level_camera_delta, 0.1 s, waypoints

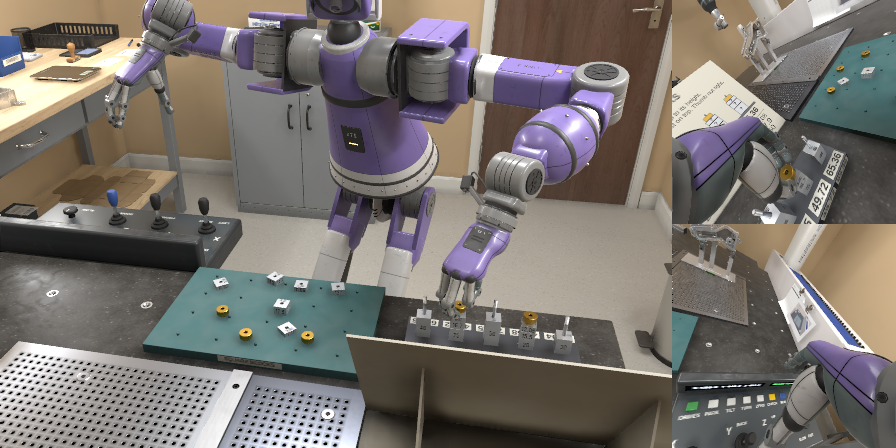R -409 422 1243, 0 100 0, -73 0 -68, 96, tips 15 -12 123, 21 106 124, 4 106 125, -13 107 122. L 192 600 812, 0 100 1, 68 -1 73, 27, tips 14 -26 124, 24 -68 126, 7 -68 125, -10 -40 66. Camera 695, -1 48 87, 100 1 0

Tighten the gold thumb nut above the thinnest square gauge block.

R500500500500500500500 L500501500500479501501t500500500i500500500m500500500r500500499
